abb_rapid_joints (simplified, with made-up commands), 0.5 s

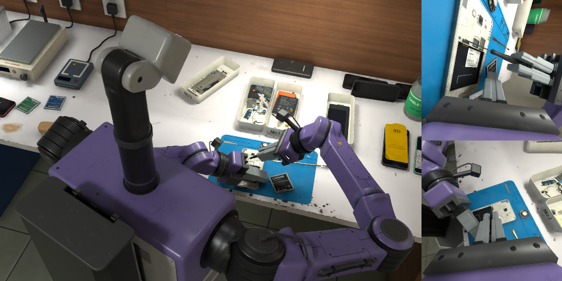R joints 72 44 97 97 96 71 -81, 481 -34 75, -16 69 -71, 98 22 0, 7. L joints 17 31 125 123 1 52 91, 442 -57 33, 57 -67 -47, 23 -42 88, 0. Torso joints 613. Base. Camera -346 -445 1165, 54 39 -75, 58 -81 0
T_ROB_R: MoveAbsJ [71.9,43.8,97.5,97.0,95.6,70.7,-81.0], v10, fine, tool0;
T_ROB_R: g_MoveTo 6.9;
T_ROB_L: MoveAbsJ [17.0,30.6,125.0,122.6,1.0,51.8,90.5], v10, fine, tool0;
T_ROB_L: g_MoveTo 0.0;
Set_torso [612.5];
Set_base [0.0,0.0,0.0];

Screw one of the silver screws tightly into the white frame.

T_ROB_R: MoveAbsJ [71.6,43.7,97.3,96.9,95.6,70.4,-81.2], v10, fine, tool0;
T_ROB_R: g_MoveTo 0.0;
